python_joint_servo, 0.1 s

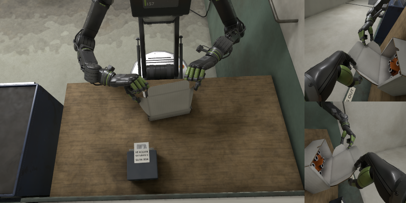R joints 33 33 -21 100 104 -52 -90, 538 -87 1013, 64 58 -51, -25 78 57, 29, tips 15 16 125, 15 77 126, 6 44 74, -10 41 66, -22 40 59. L joints 13 33 -14 126 54 -35 -42, 500 111 1009, 81 -28 -51, -16 73 -66, 27, tips 15 -18 124, 15 -76 125, 6 -44 74, -10 -40 66, -21 -39 59. Torso joints 395. Base. Camera 888 -31 1774, -39 -3 -92, 2 100 -4
right.servo_j([0.584, 0.578, -0.360, 1.743, 1.821, -0.910, -1.570])
right.gripper.move(0.029)
right.move_thumb(0.015, 0.016, 0.125)
right.move_index(0.015, 0.077, 0.126)
right.move_middle(0.006, 0.044, 0.074)
right.move_ring(-0.010, 0.041, 0.066)
right.move_little(-0.022, 0.040, 0.059)
left.servo_j([0.232, 0.573, -0.241, 2.207, 0.940, -0.613, -0.733])
left.gripper.move(0.027)
left.move_thumb(0.015, -0.018, 0.124)
left.move_index(0.015, -0.076, 0.125)
left.move_middle(0.006, -0.044, 0.074)
left.move_ring(-0.010, -0.040, 0.066)
left.move_little(-0.021, -0.039, 0.059)
torso.move(0.395)
base.move(0.000, 0.000, 0.000)

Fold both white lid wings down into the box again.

right.servo_j([0.553, 0.560, -0.360, 1.731, 1.806, -0.871, -1.566])
right.gripper.move(0.028)
right.move_ring(-0.010, 0.041, 0.065)
right.move_little(-0.021, 0.040, 0.059)
left.servo_j([0.199, 0.544, -0.241, 2.179, 0.921, -0.576, -0.735])
left.move_thumb(0.015, -0.017, 0.124)
